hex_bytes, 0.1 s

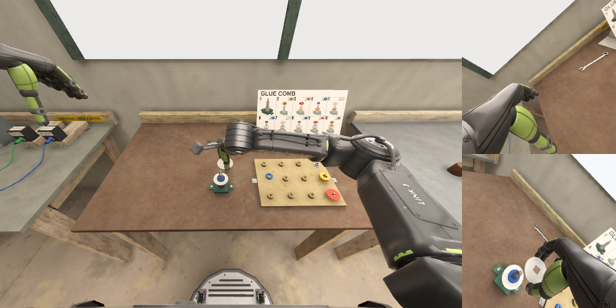R -22 430 377, -1 100 1, -25 -1 97, 54, tips 15 10 125, 23 78 125, 6 78 125, -10 41 60, -21 40 55. L -389 180 330, 0 100 0, 0 0 -100, 96, tips 15 12 123, 21 -106 124, 4 -106 125, -13 -107 122, -28 -104 102. Base. Head 0 46. Camera 561, 0 72 69, 100 0 0

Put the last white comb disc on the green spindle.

8237E180E80080080097E800800800800800800800800800800800800800800800800800800800800800000800800800800800800800800800800800800800800800800800800800800
